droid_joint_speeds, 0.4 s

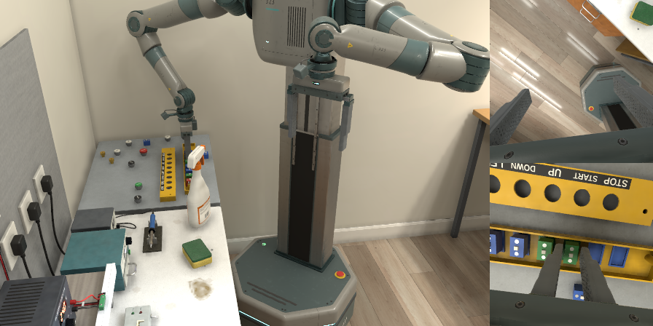R joints 31 75 -113 119 12 -43 136, 150 -441 32, 0 0 -100, -75 -66 0, 27. L joints 74 57 -66 122 88 -103 63, 501 304 443, 0 0 -100, 0 -100 0, 128. Torso joints 930. Base. Camera 1478 745 948, -73 -49 -48, -55 83 -1

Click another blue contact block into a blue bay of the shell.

[0.10, 0.25, -0.03, 0.37, 0.05, -0.15, -0.49, 0.63, 0.00, 0.00, 0.00, 0.00, 0.00, 0.00, 0.00, 0.00, 0.000, 0.000, 0.000, 0.000]
